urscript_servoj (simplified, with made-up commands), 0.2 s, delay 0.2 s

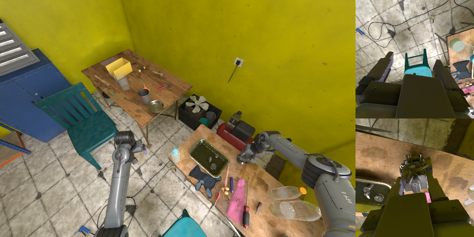R joints 40 53 -75 44 -51 -1 113, 402 -573 809, 0 0 -100, -59 -81 0, 53. L joints 21 -4 -11 80 2 -102 9, 542 149 974, 0 0 -100, 0 -100 0, 94. Torso joints 603. Base. Camera 229 -18 1725, 55 -14 -83, -25 -97 0
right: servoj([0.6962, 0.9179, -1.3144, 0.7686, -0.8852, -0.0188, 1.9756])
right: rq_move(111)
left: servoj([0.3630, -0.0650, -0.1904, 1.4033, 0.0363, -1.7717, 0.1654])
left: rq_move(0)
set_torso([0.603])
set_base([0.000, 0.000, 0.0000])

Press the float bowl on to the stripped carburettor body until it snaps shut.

right: servoj([0.6852, 0.8714, -1.3216, 0.6931, -0.8637, 0.0051, 1.9516])
right: rq_move(150)
left: servoj([0.3606, -0.0634, -0.1891, 1.4075, 0.0358, -1.7742, 0.1642])
set_base([0.000, 0.000, -0.0001])
